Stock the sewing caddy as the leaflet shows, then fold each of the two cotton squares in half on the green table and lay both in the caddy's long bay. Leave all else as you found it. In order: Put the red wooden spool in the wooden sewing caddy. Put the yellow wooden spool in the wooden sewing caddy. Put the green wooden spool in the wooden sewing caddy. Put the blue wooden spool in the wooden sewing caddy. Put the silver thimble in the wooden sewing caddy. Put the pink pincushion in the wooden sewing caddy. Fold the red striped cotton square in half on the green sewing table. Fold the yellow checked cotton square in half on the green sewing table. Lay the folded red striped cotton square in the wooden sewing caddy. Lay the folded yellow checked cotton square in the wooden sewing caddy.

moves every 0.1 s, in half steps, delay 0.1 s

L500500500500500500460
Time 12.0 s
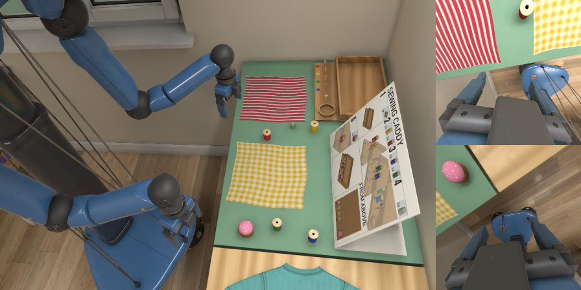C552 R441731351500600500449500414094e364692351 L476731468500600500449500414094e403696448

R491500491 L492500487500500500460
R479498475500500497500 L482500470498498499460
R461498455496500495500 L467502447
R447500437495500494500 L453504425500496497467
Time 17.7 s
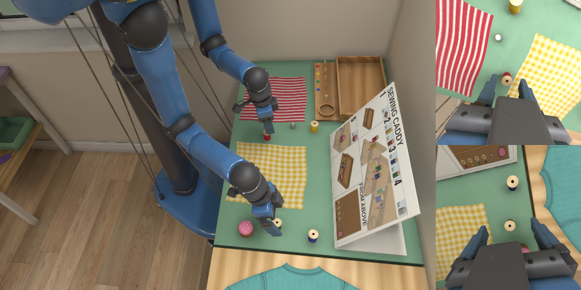C552 R508739359533594494483500401094e439698422 L509739447515599500503500400048e464697515

hold
hold
L493510507500498500500
L484522508500496500500
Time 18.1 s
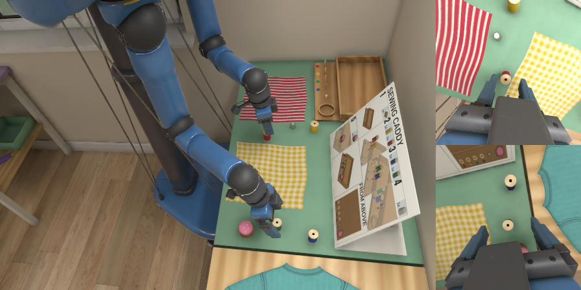C552 R508739358534594495483500401094e438698422 L509739446515599500503500400048e464697515

L487532505
L493540503
L497538500
L500530500
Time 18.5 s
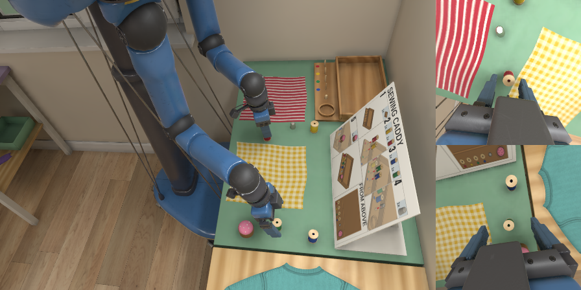C552 R508739358534594495483500401094e438698422 L507746447515599501505500400048e462697518

L500516500
L500504500
hold
hold
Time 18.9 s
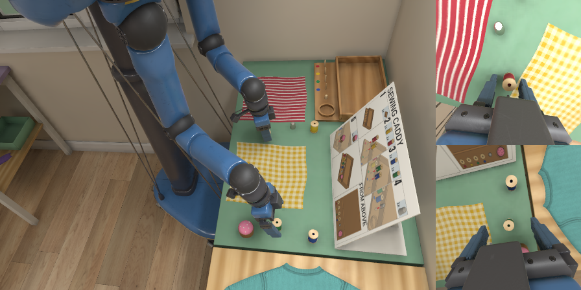C552 R508739358534594495483500401094e438698422 L507750447515599501505500400048e462697518

hold
hold
L500498500
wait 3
L500500500500500500473
hold
hold
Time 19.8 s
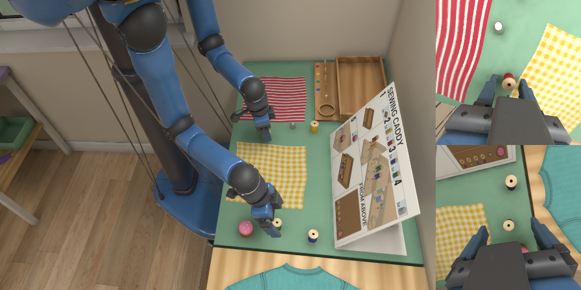C552 R508739358534594495483500401094e438698422 L507750447515599501505500400048e462697518

hold
hold
hold
hold
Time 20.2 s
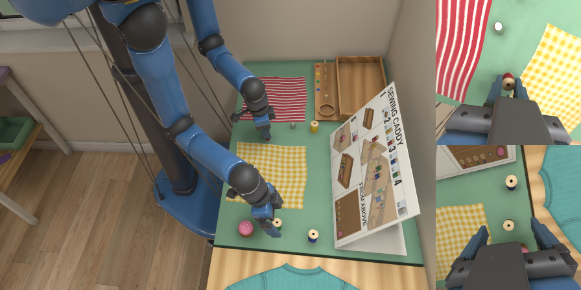C552 R508739358534594495483500401094e438698422 L507750447515599501505500400027e462697518

hold
L500488500500500500490
L500468500
L507448507500498500500
L518430520500496500500
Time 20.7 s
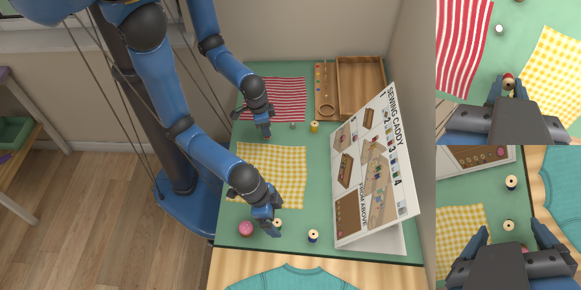C552 R508739358534594495483500401094e438698422 L507745447515599501505500400027e462697518

L532432538500488500500
L546448555500476500500
L557468568502468501500
L564484575502466501500
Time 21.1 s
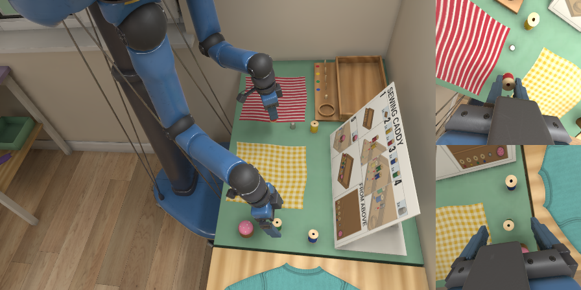C552 R508739358534594495483500401094e438698422 L515732457514599502518499402027e463697519

L566492579501468498500
L566492579501468498500
L566494579501468498500
L566496579501468498500
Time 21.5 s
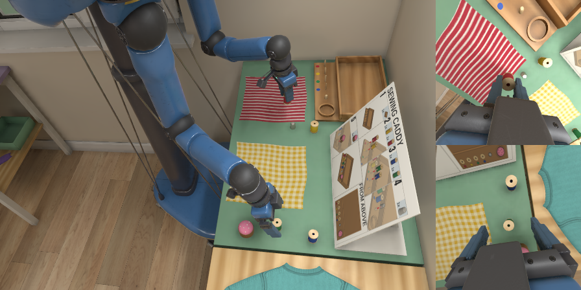C552 R508739358534594495483500401094e438698422 L530730474513599505542499409027e465697521

L568498581503468500500
L568498581503468500500
L568500581501468498500
L566502579500468500500
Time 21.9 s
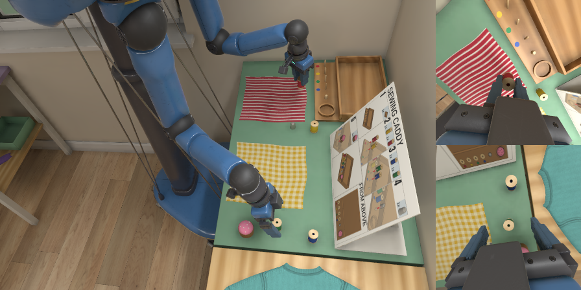C552 R508739358534594495483500401094e438698422 L542729490511599509560500420027e469697521

L566504579500468500500
L569506579501468498500
L569506579501468498500
L566506579503468500500
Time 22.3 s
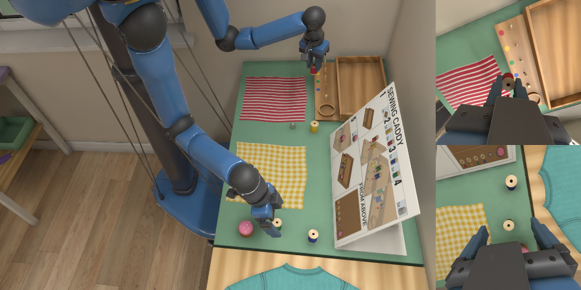C552 R508739358534594495483500401094e438698422 L559730509509599511580500439027e478695522

L565508578503468500500
L562508574500470500500
L553506563500474500500
L541504546501480498500
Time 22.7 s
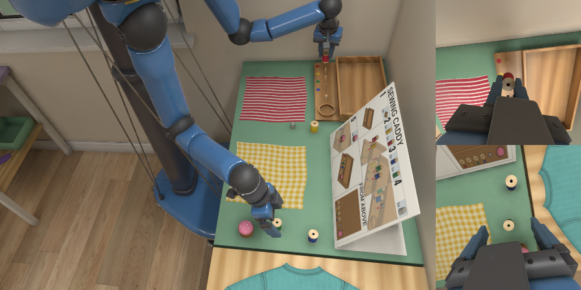C552 R508739358534594495483500401094e438698422 L573732526505599513592501460027e491692524

L525502527501488498500
hold
hold
L498498499
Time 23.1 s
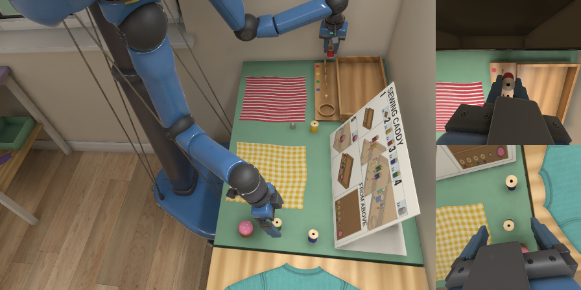C552 R508739358534594495483500401094e438698422 L577732531505599514594500467027e496689526

hold
B498498502
B493497506
B490496508
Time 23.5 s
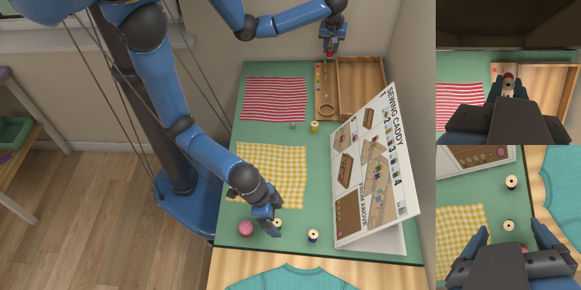C552 R508739358533594495484500401094e438698422 L577732532504599514594500467027e496689526

B493497505
hold
hold
hold
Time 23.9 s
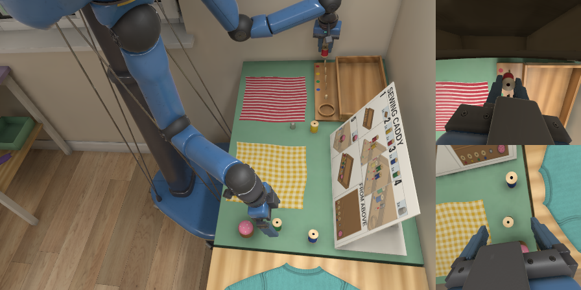C552 R506738358534594495485500401094e436698421 L572731533505599514595500468027e492689526

hold
hold
hold
hold
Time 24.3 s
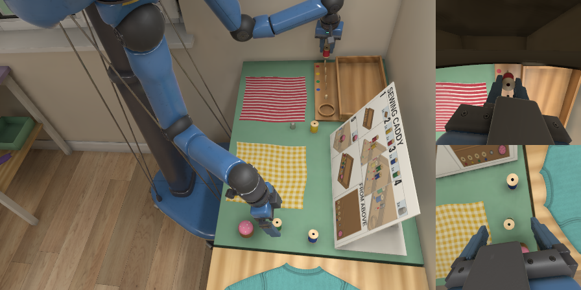C552 R507739359534594495485500401094e436698421 L574732533504599514595500468027e492689526

hold
hold
L503516500
L502532501
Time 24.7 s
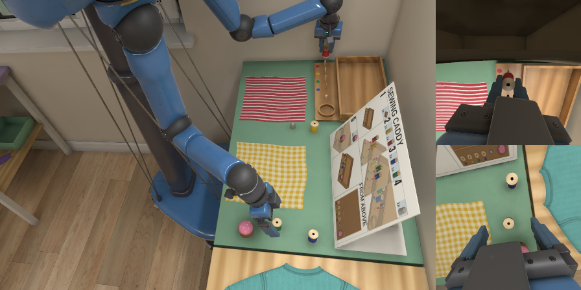C552 R507739358534594495485500401094e436698421 L573732533504599514595500468027e492689526

L502536501
L500532500
L500530500
L500532500
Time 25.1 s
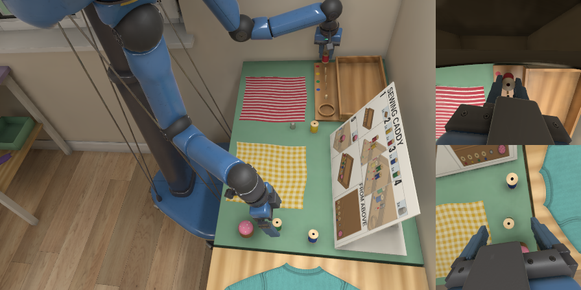C552 R507739359534594495485500401094e436698421 L574740533504599514595500468027e492690526

L500530500
L500526500
L500514500
hold
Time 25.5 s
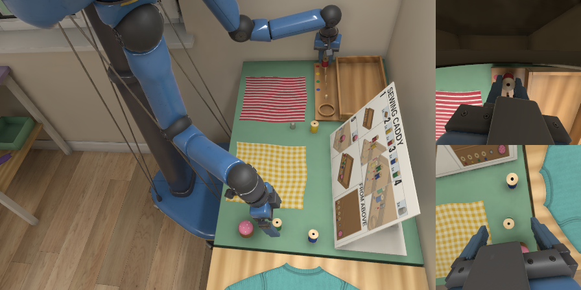C552 R507739359534594495485500401094e436698421 L574746533504599514595500468027e491690526

hold
L499502502500500500521
hold
hold
hold
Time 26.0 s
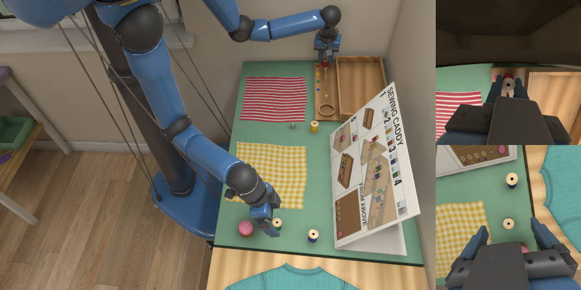C552 R507739358534594495485500401094e436698421 L574746533504599514595500468035e491690526

L500498500
hold
L500486500
L500466500
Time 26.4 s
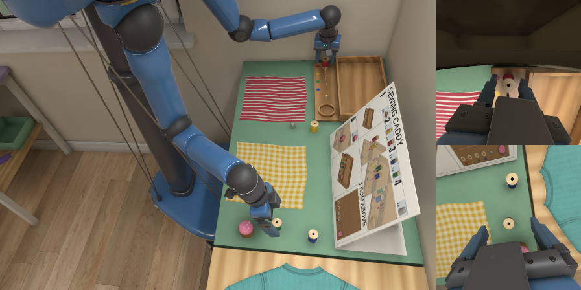C552 R507739359534594495485500401094e436698421 L573746533504599514595500468048e491690526

L494452481
L484452450500504500500
L477466422500506500500
L471482403500506500500
